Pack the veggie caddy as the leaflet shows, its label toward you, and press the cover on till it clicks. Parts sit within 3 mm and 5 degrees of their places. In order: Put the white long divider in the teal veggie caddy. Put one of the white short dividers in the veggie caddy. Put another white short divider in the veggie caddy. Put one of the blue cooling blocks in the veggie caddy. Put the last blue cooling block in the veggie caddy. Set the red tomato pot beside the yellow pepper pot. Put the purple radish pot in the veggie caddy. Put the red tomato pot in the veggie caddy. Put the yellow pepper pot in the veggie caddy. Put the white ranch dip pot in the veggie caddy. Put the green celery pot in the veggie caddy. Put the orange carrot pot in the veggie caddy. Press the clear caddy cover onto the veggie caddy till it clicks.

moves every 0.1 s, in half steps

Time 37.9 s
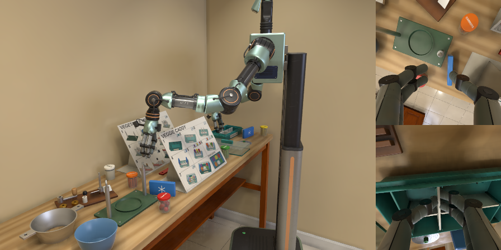C515 R560654779527596496560487579000t500493644i512507646m488507646e617581756 L457611553485599493527511596037t500528646i512474646m488474646e545558563

hold
Rt500520489i500479489m500480489
R502502500t500509496i500491496m500491496
R502500500t500499500i500501500m500501500
R502496502t500498500i500502500m500502500
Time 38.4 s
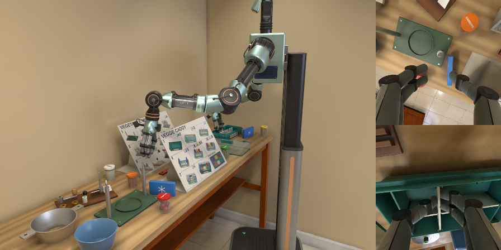C515 R560654779527596496560487579000t500492645i512508647m488509647e617581756 L457611553485599493527511596037t500528646i512474646m488474646e545558563

R502476502t500497500i500503500m500503500
R500452500498498500500t500496500i500503500m500503500
R484436501497486505500t500490500i500509500m500509500
R464438505494470511500
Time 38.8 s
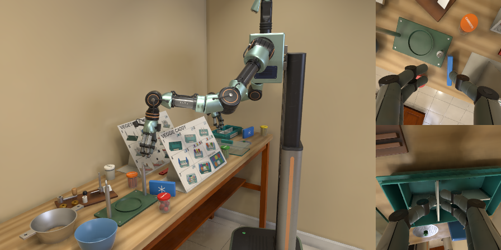C515 R558646779526596495558488581009t500487645i512512647m488513647e619579758 L457611553485599493527511596037t500528646i512474646m488474646e545558563

R440460507493452516500
R426484508493440518500t500497501
R416496506494432520500
R415498504496432519500
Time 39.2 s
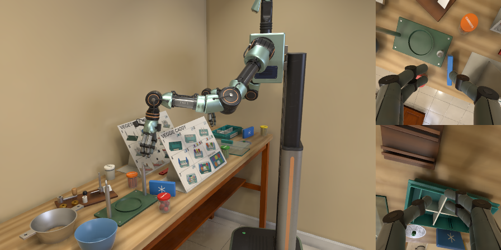C515 R544641780515599499523498597022t500480645i512519647m488519647e611580757 L457611553485599493527511596037t500528646i512474646m488474646e545558563

R417494504497430519500
R419490503501430516500
R421486501503432516500
R420484499505432515500
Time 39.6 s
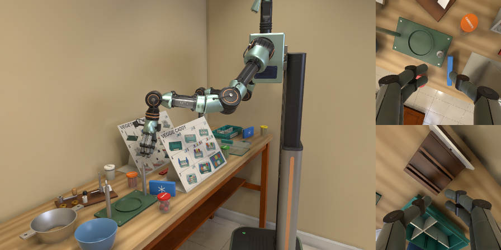C515 R526640781504600503475498597022t500480646i512519647m488519647e600579753 L457611553485599493527511596037t500528646i512474646m488474646e545558563

R420482497507430515500
R422480497509432513500
R426478496510436510500
R434478496510442510500
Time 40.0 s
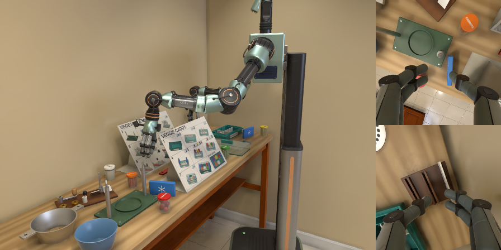C515 R509636780493599507434490574022t500480646i512519647m488519647e589577750 L457611553485599493527511596037t500528646i512474646m488474646e545558563

R448482496510454508500
R467486498507468505500
R485490499505482503500
R498496500
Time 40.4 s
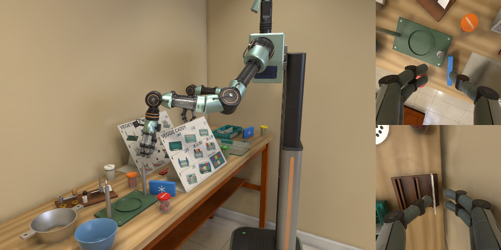C515 R501633779487599509418484554022t500480646i512519647m488519647e585576748 L457611553485599493527511596037t500528646i512474646m488474646e545558563

hold
hold
R504522499498502498500t500503499i500498499m500498499
R504548499497502496500t500512496i500491497m500491497
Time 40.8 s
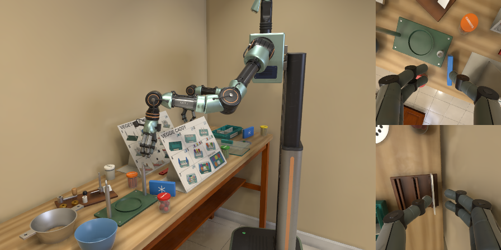C515 R501635779487599509418484555021t500480646i512518647m488519647e584576748 L457611553485599493527511596037t500528646i512474646m488474646e545558563

R504570499497500496500t500504499i500497499m500498499
R504578501497500496500t500512495i500491497m500491497
R504570501t500497502i500501502m500501502
R504550501t500504499i500497500m500497500
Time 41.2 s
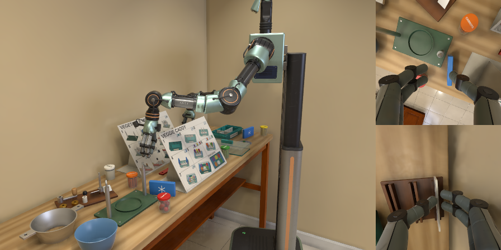C515 R501650779490599507418488555004t500490642i512511645m488512644e580574747 L457611553485599493527511596037t500528646i512474646m488474646e545558563

R504526499t500494503i500504502m500503502
hold
R502498500
hold
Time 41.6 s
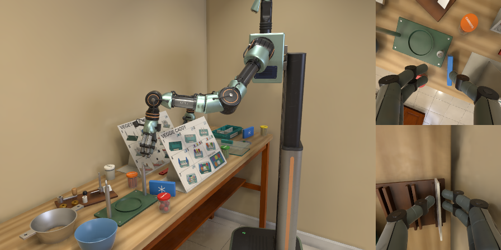C515 R501653779489599507418487555012t500485645i512514646m488514646e579573747 L457611553485599493527511596037t500528646i512474646m488474646e545558563

hold
hold
hold
hold
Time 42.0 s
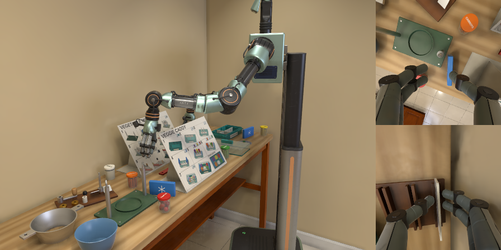C515 R501653779489599507418487555013t500484645i512515646m488514646e579573747 L457611553485599493527511596037t500528646i512474646m488474646e545558563

Rt500504500i500496500m500496500 L509500496500514500500
L516504489500530498500
Rt500504500i500495500m500495500 L526510479499546496500
Rt500504500i500495500m500495500 L531514472499558496500
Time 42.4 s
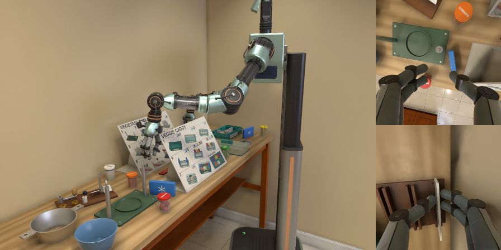C515 R501653779489599507418487555005t500488645i512511647m488510646e579573747 L460613550486599496549511586037t500528646i512474646m488474646e548557560

Rt500504500i500495500m500495500 L535516471499566496500
Rt500504500i500495500m500495500 L537516471499572496500
Rt500501500i500499500m500499500 L536516473500572498500
R502494502t500511495i500492496m500492496 L536518475500574498500
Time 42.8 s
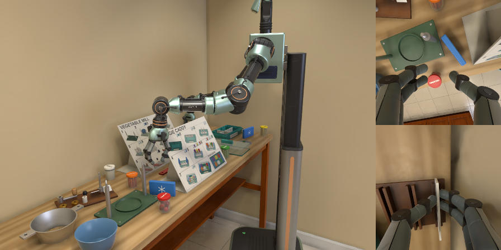C515 R501653779489599507418487555001t500490646i512508647m488508647e579573747 L467617544488599502585510552037t500528646i512474646m488474646e553555554

R502474502t500521488i500484492m500484492 L536518475500572500500
R504448499500504500500t500528482i500479488m500478488 L538518474500572500500
R511432492501520494500t500526483 L538518476500572502500
R519430482501540485500t500526484i500479489m500478488 L540518476501574504500
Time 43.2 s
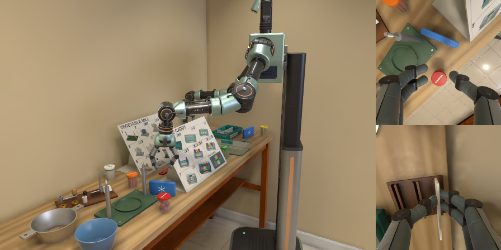C515 R502643778493599509422489562000t500492644i512507646m488507646e582575747 L474621540490599508599510503037t500528646i512474646m488474646e558553549

R527444472504558479500 L540518476501572504500
R533458469506568477500 L540518476501572504500
R537468469510570476500 L539516478501572506500
R537466471512570475500 L541516480502574508500
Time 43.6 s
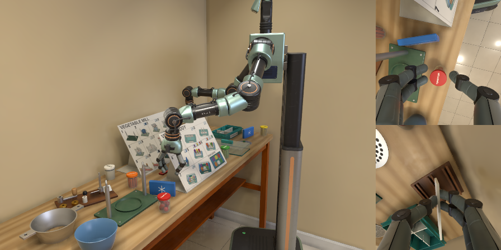C515 R509635771513598513458494590000t500492644i512507646m488507646e579575742 L482625535492599513588514454037t500528646i512474646m488474646e563550545

R537464471514566477500 L543514482503572507500
R536462475517560481500 L545514481503572507500
R527468481515546485500 L546512483504572509500
R518476488510532490500 L546512487504572511500
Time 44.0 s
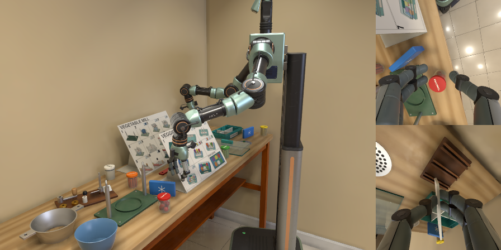C515 R516628767530594514494487599000t500492644i512507646m488507646e575574738 L491629531494598520553520418037t500528646i512474646m488474646e567547541

R511486494505518495500 L545510489504568511500
R506496499502506498500 L541506492506560509500
L534504496505548507500
L524502497503534506500
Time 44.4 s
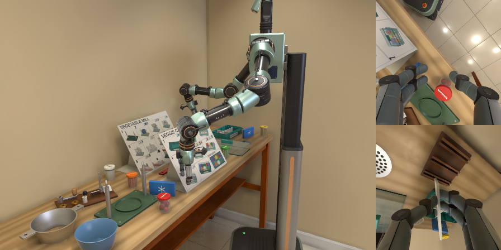C515 R517627766533593514498486599000t500492644i512507646m488507646e575573737 L498631530497597525517525405037t500528646i512474646m488474646e570544538

L513500502501518504500
R502498502
hold
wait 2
L504496501
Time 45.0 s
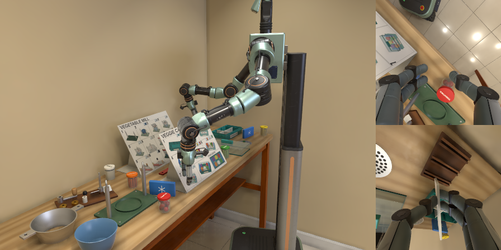C515 R516627766533593514498486599000t500492644i512507646m488507646e574573737 L499631530497597525512525404037t500528646i512474646m488474646e571544538

R505498503
hold
hold
hold
B498502496
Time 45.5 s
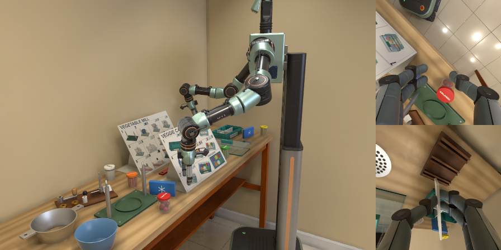C515 R517627766533593514498486599000t500492644i512507646m488507646e575573737 L499631530497597525512525404037t500528646i512474646m488474646e571544538

B493506484
B486512467
B479519450
B475524438
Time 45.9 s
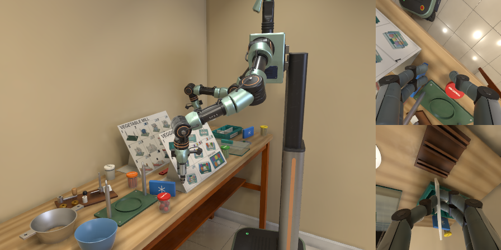C515 R529627770534593511506486599000t500492644i512507646m488507646e585573735 L491631535499597525504525403037t500528646i512474646m488474646e565543537

B472526431
B472526430
B474525435
B478521444
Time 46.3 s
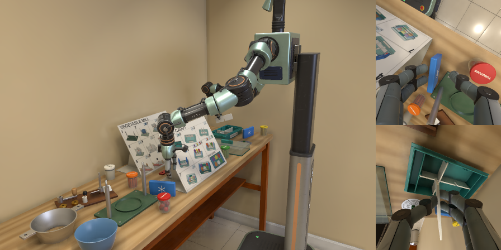C515 R561626771535593505525486596000t500492644i512507646m488507646e608573728 L479630548504597525485526405037t500528646i512474646m488474646e550544537

B483516457
B491508476
L504496502500500500500
hold
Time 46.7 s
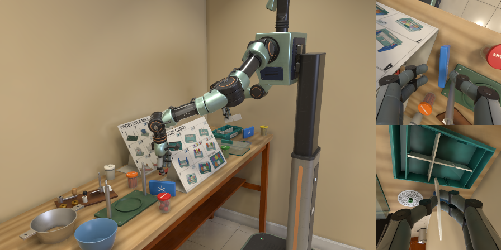C515 R573626770536593502533486593000t500492644i512507646m488507646e617573724 L473631555506597525477526406037t500528646i512474646m488474646e543544538

L502496503
hold
hold
hold
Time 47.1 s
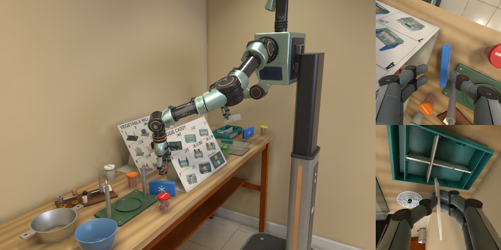C515 R573627771536593502533486593000t500492644i512507646m488507646e617573724 L473631556506597525477526406037t500528646i512474646m488474646e543544538

R500510519504508507500
R494526548507516515500t500525485m500477487
R496536578511526522500 L503496505
R500538592515534524500
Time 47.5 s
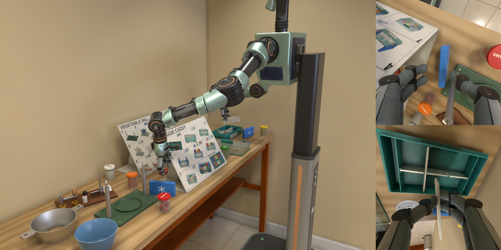C515 R571631779528596503543485589000t500492644i512507646m488507646e618571729 L473631555506597525477526406037t500528646i512474646m488474646e544544538

R506530579514532522500
R506518555510524517500
R506506525506514510500
R502500508
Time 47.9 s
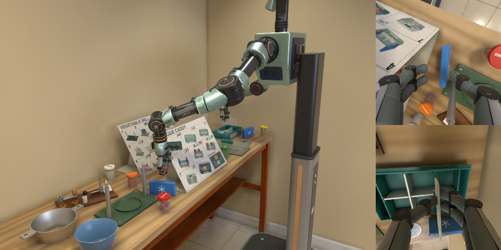C515 R571636791517598505560485578000t500492644i512507646m488507646e620568736 L473631556506597525477526406037t500528646i512474646m488474646e544544538

hold
hold
R498516501498498501500
R495530503497498502500
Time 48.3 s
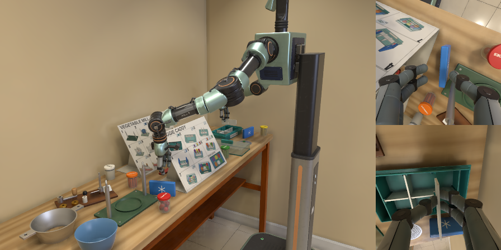C515 R571637791517598505560486578000t500492644i512507646m488507646e620568736 L473631556506597525477526406037t500528646i512474646m488474646e544544538

R497532502
R499524503
R503518501
R501510502
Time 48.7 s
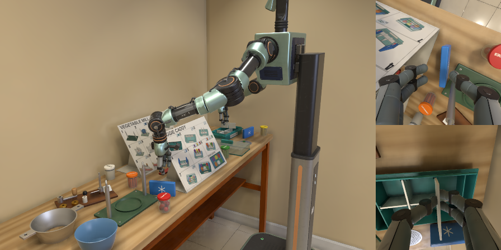C515 R570643792516599504560487579000t500492644i512507646m488507646e617566737 L473631556506597525477526406037t500528646i512474646m488474646e544544538

R499506503501500502500
R498504504
R499504503501500502500
R501504502502500503500
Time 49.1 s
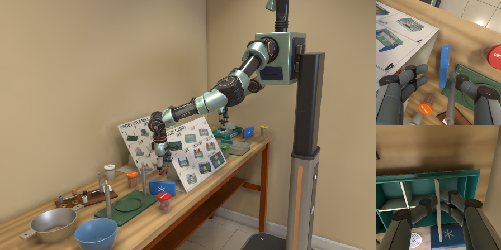C515 R569645792516599504560487579000t500492644i512507646m488507646e616564738 L473631556506597525477526406037t500528646i512474646m488474646e544544538

R504506500505500509500
R506510499509500511500
R507518496508500509500
R505526497507500507500
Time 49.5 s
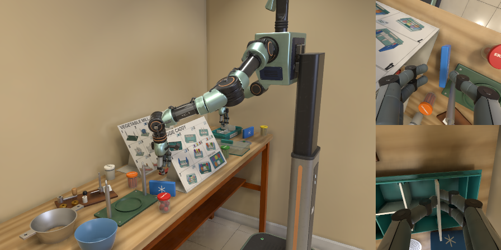C515 R570647792510599509561487578000t500492644i512507646m488507646e621569735 L473631556506597525477526406037t500528646i512474646m488474646e544544538

R503532498
R503536498
R502526499
R503514498
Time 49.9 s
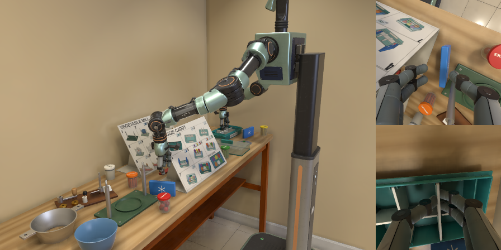C515 R570654792509599510561486578000t500492644i512507646m488507646e620569734 L473631556506597525477526406037t500528646i512474646m488474646e544544538

hold
R503500498
hold
hold
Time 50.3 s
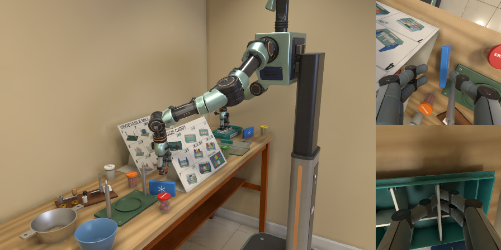C515 R570654792509599511561486578000t500492644i512507646m488507646e619569734 L473631556506597525477526406037t500528646i512474646m488474646e544544538

Rt500519490i500484492m500482491
Rt500507497i500494497m500494497
Rt500499500i500501500m500501500
Rt500498500i500502500m500502500
R503498501t500497500i500503500m500503500
Rt500496500i500503500m500503500
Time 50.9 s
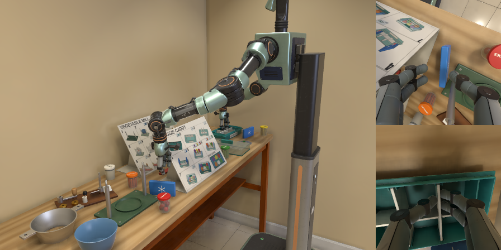C515 R570654792509599510561486578004t500489645i512510646m488510647e619569734 L473631556506597525477526406037t500528646i512474646m488474646e544544538

Rt500487501i500513500m500513500
Rt500484501i500516500m500516500
hold
hold
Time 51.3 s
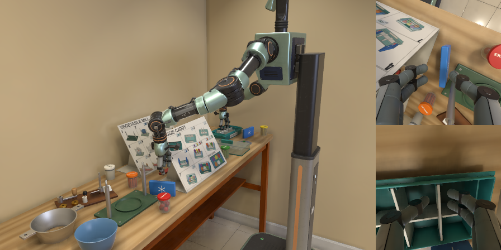C515 R570654792509599511561486578033t500474646i512525646m488525647e619569735 L473631556506597525477526406037t500528646i512474646m488474646e544544538

hold
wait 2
Rt500499500
R503492501
R502470499
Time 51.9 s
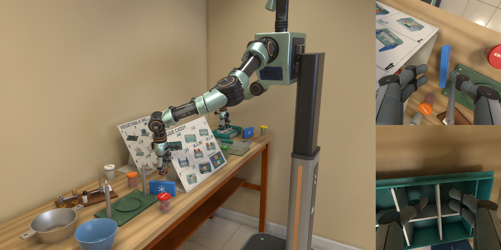C515 R570653792509599511561486578037t500472646i512527646m488527647e620569735 L473631556506597525477526406037t500528646i512474646m488474646e544544538

R506446499498498501500
R522432489494482501500
R539434479489462502500
R560452468486442504500
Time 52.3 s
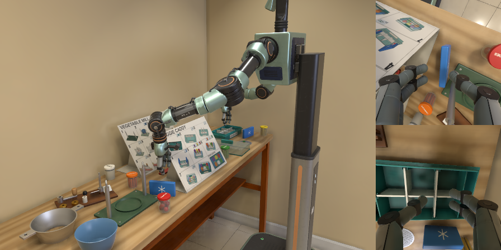C515 R574641789506600508547491588037t500472646i512527646m488527647e629574733 L473631556506597525477526406037t500528646i512474646m488474646e544544538

R570474462486432504500
R578484459489424505500
R577482458491422505500
R574480457493424504500
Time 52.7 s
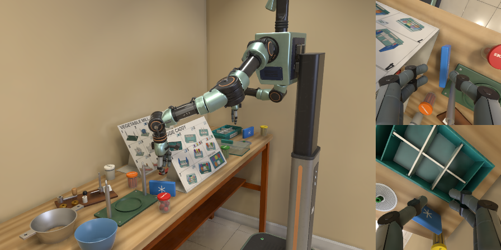C515 R589637781500600502496498600037t500472646i512527646m488527647e650579731 L473631556506597525477526406037t500528646i512474646m488474646e544544538

R572478454495426503500
R572478449498424501500
R568480449501426502500
R561502454503432501500
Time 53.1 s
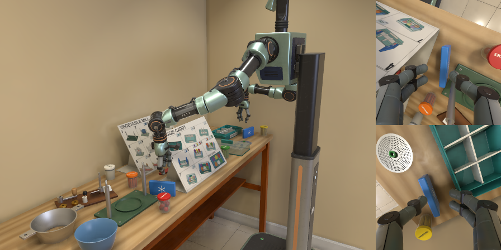C515 R603633771498600502446497584037t500472646i512527646m488527647e671577729 L473631556506597525477526406037t500528646i512474646m488474646e543544538

R550526463503444501500
R530546477503466501500
R512548493500486500500
R502532499
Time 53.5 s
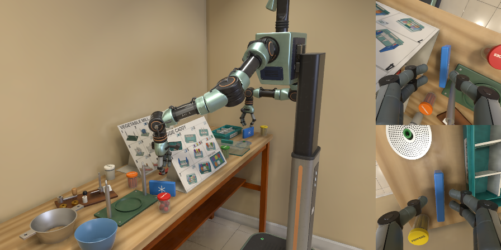C515 R608641767497600503430496571037t500472646i512527646m488527647e678577725 L473630556506597525477526406037t500528646i512474646m488474646e543544538

R500510500500500500500
R503500501
hold
hold
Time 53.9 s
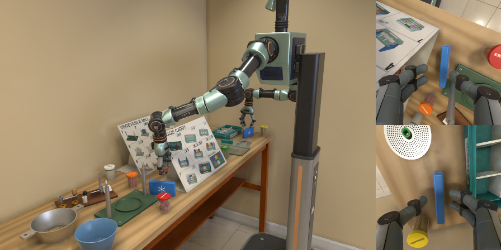C515 R608642767497600503430496571037t500472646i512527646m488527647e678578724 L473631556506597525477526406037t500528646i512474646m488474646e543544538

hold
R497514502t500504499i500498500m500498500
R494528501t500512496i500492498m500492498
R496534500t500505499i500497500m500497500
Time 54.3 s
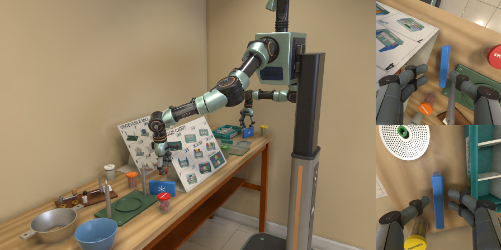C515 R607646767497600503430496571027t500478644i512523646m488523646e676579723 L473631556506597525477526406037t500528646i512474646m488474646e543544538

R500530500t500512497i500491498m500490498
R503518501t500496502i500502501m500501501
Ri500502501m500502501
Rt500493502
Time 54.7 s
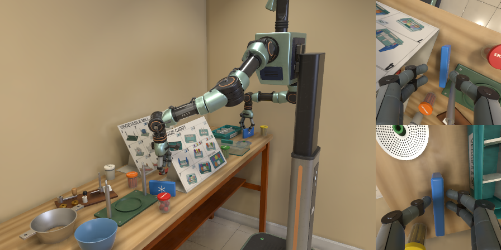C515 R607649767497600503430496571027t500477645i512522646m488522646e674580721 L473631556506597525477526406037t500528646i512474646m488474646e543544538

hold
Rt500504500i500496500m500496500
Ri500495500m500495500
Rt500505500i500495500m500495500
